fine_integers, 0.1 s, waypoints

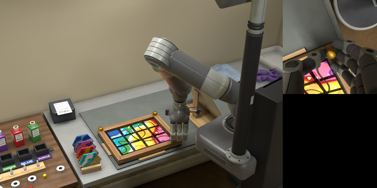R 412 6 67, 0 0 -100, -78 63 0, 20, tips 0 -20 176, 30 14 177, 0 23 179, -30 13 176. Base. Camera -825 1214 1363, 67 -53 -52, -63 -78 -1
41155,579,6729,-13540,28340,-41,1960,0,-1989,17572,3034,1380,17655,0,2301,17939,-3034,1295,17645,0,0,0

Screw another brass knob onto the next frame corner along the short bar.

41040,689,6725,-14297,27966,-43,544,0,-1945,17522,3034,1347,17614,0,2149,17889,-3034,1307,17641,-28,1,13
